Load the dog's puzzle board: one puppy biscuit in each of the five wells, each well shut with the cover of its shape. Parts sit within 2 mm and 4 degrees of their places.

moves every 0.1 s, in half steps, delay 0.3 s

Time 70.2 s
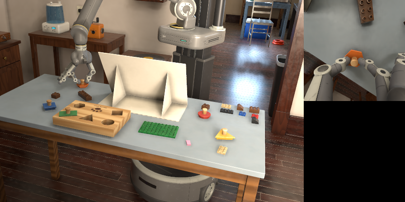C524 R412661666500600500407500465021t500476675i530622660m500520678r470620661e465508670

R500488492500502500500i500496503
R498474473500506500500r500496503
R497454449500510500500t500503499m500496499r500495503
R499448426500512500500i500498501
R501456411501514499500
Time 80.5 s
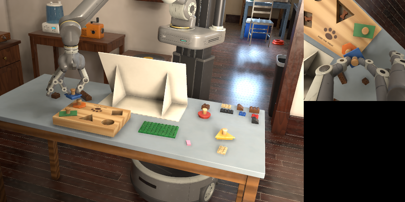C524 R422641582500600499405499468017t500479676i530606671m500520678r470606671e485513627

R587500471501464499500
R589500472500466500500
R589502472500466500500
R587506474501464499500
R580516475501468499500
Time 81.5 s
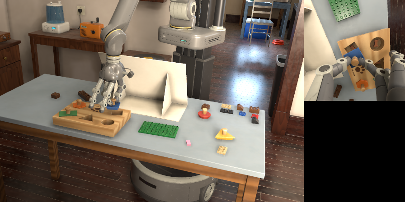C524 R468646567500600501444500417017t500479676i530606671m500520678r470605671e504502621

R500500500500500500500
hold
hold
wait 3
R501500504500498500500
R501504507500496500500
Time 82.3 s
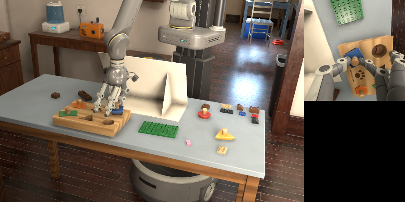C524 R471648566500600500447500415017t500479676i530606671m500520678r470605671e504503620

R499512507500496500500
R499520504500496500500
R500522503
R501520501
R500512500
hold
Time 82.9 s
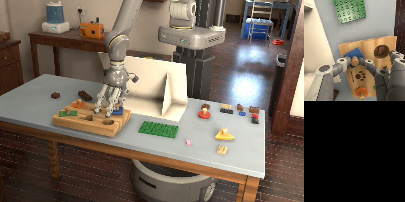C524 R471651567500600500450500414017t500479676i530606671m500520678r470605671e503504619

hold
Rm500496499
R500500500t500501500m500499500
Rt500499500m500501500
Rt500498500m500502500
Rt500496500m500504500
Rt500495500m500505500
Rt500491500i500509494m500507500r500509494
Rt500491500i500514490m500507500r500514490
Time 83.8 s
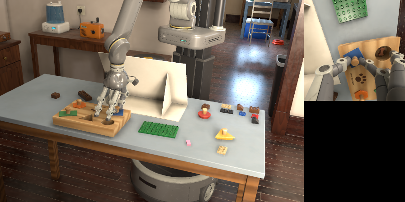C524 R471653568500600500450500414019t500479676i530606671m500521678r470605671e503506618

Rt500492500i500514490m500506500r500515489
R500498500t500496500i500510492r500510492
R500492500t500499500i500506494r500507494
R506478500t500504499i500502498m500494498r500503498
R520454500t500501500i500503497m500499500r500502498
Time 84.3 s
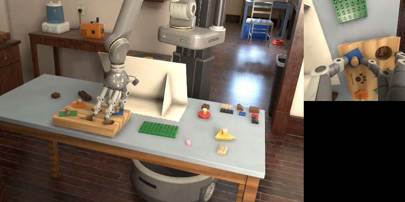C524 R471653568500600500450500414035t500470676i530616664m500528678r470615664e503506618

R537436497t500504499m500494499r500500501
R558434490t500500501m500501501r500501499
R576444482t500504499m500495499r500500501
R585466477t500500501i500503497m500501501r500501500
R589486472
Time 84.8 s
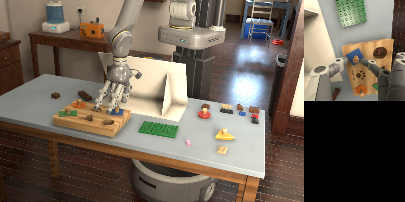C524 R474646567500600500450500414036t500469675i530620661m500528677r470624657e507499622

R590496468
R592500464t500499500i500503497
R592500464m500501500
R590500465i500503497
R589500469i500503497
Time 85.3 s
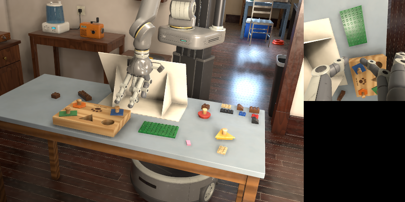C524 R498636560500600500450500414033t500470676i530619662m500527678r470624657e522492621

R587500474500498500500i500503497
R586500478i500504496
R585500485
R585500496i500506495
R584500506
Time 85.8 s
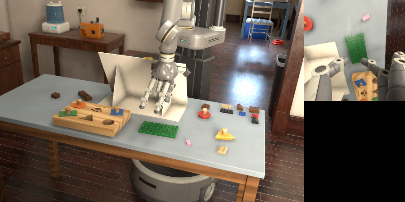C524 R523636551500600500450500413035t500470676i530616665m500528678r470625657e535494617

R581498518
R577498530i500505496
R573500549i500505496
R569504564i500505496
R564514577i500504496
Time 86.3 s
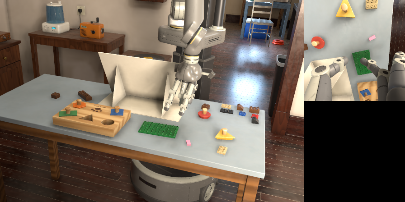C524 R547636551500600500450500413035t500470676i530618663m500528678r470625657e547493617

R556528586
R545540589
R538548584
R529554573
R519552558500498500500
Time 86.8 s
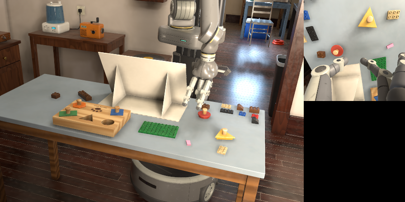C524 R565639570500600500450500413035t500470676i530623658m500528678r470625657e557487623

R509536531
R502516510
R500506503
hold
hold
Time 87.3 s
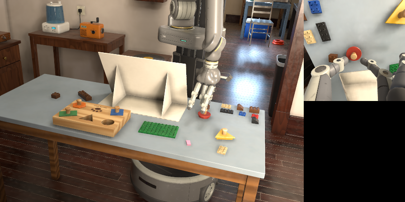C524 R572652587499600500451499413035t500470676i530624657m500528678r470625657e564491621

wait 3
R500502500
R500508500
R499520501
R497530500
R500532500
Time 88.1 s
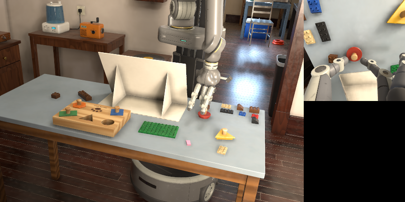C524 R572653587500600500451500413035t500470676i530624657m500528678r470625657e564491621

R500526500
R499516501
hold
hold
R500500500
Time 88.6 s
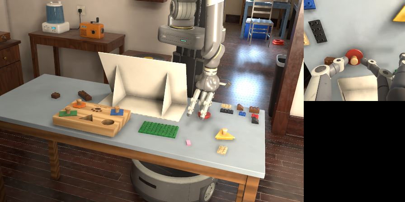C524 R572660587500600500451500413035t500470676i530624657m500528678r470625657e566497616

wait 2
Rt500504500m500496500
Rt500505500m500495500
Rt500505500m500495500
Rt500505500m500495500
Rt500499500m500495500
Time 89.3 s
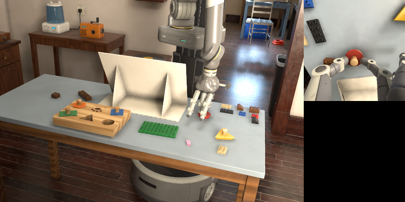C524 R572661587500600500451500413031t500471676i530624657m500526678r470625657e566497615

Rt500499500m500495500
Rt500502499m500498499
Rt500506499i500495504m500495498r500495504
R500500500i500493506r500493506
R498496490i500492506r500492506
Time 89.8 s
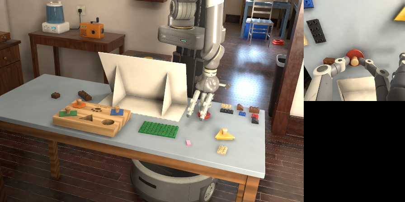C524 R572661587500600500451500413023t500474676i530624657m500520678r470625657e566497615

R496490476i500492506m500495498r500492506
R488480446t500503499i500492506r500492506
R481472420i500494504m500495499r500493505
R472466406i500493505r500493505
R465464407
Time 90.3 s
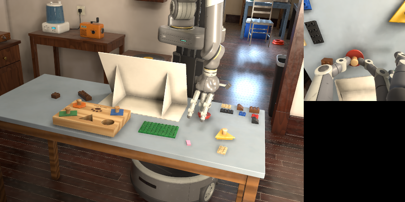C524 R571659583500600500451500413017t500478676i530614665m500518677r470615665e565497615

R457466410
R450470414
R441480423
R436492434
R429498447
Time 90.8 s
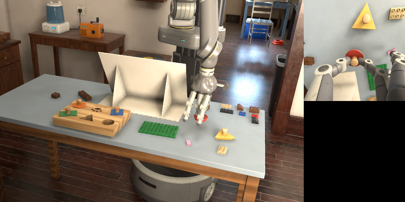C524 R562650558500600500451500413017t500478675i530607670m500518678r470607671e557498612

R425498460
R419498471
R416500480
R414500488
R412500495
